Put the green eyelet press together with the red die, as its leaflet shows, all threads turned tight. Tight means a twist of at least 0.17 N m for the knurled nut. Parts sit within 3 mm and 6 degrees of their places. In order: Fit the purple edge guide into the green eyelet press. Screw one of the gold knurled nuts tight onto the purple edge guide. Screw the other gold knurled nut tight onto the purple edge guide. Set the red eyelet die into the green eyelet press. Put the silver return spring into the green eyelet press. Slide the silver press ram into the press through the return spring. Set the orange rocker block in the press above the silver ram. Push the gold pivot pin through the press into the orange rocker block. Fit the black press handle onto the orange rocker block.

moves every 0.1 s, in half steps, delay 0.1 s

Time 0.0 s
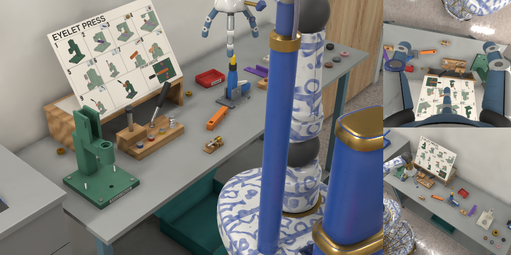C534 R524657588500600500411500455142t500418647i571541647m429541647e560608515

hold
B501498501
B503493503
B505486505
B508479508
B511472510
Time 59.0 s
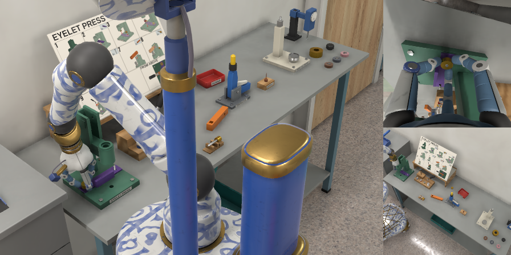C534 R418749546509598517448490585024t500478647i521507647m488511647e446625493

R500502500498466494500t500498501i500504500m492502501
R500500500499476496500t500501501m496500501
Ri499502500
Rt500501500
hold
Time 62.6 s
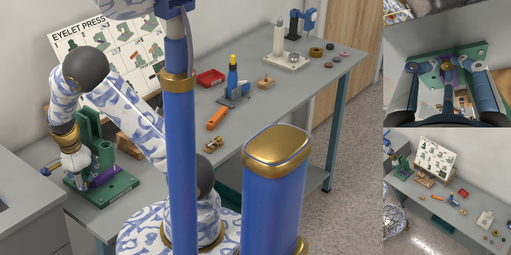C534 R418748545509598517482485597023t500480646i519505646m486514646e444626490

R501500502493412486500i501505501
R500500500493428487500m496498501
R501500502495450491500i500502500
R500500500499474496500
Ri500501500
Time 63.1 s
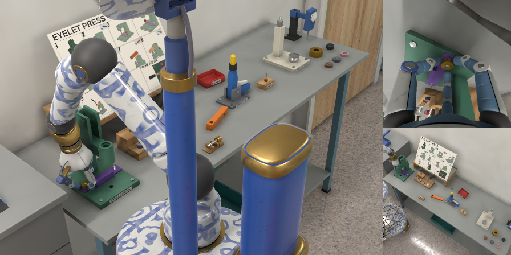C534 R418748546509598517430494571031t500476646i521511647m480512647e448624496

R500498500500500500500
hold
hold
Rt500502500i497499500m503498500
Rt500504500i496498500m504497500
Rt500504500i496498500m505497500
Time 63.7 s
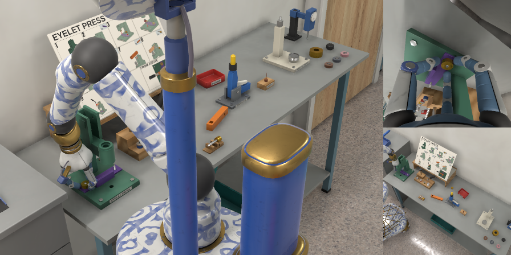C534 R418748545509598517427495568031t500476646i520511647m480512647e448624496

Rt500504500i496497500m505497500
Rt500504500i499500500m505497500
R500500500501504502500t500499500m505497500e495502493
R500500500501524504500t500501500i497498499m502499499
R499500498503546508500t500511495i484491492m513493492
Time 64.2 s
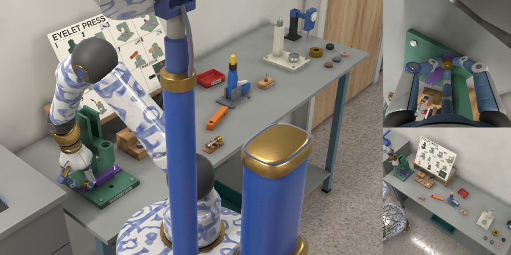C534 R418748545509598517427495568022t500480647i518510647m485508647e448624495

R499500498503556509500t500519491i475486485m522487484
R501500497505554509500t500516492i479489488m520487487
R499500498505552509500t500517491i477488485m521484485
R499500498505550509500t500520489i473488482m522481483
R499500498503546508500t500522488i469488479m523478480
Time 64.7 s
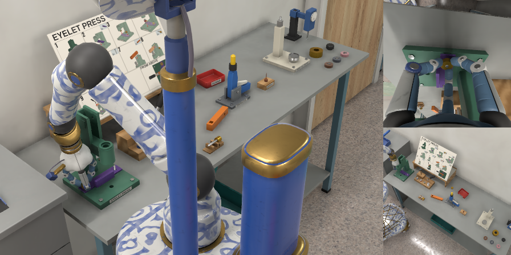C534 R418748546509598517465487593017t500482646i517506646m490511646e445625492

R497500499503542508500t500524486i465488476m523476478
R497500499502530506500i464490476m521474479
R496500499501518504500m517474481
R496502499501514504500i463492476m515472482
R496502499501514504500i462493476
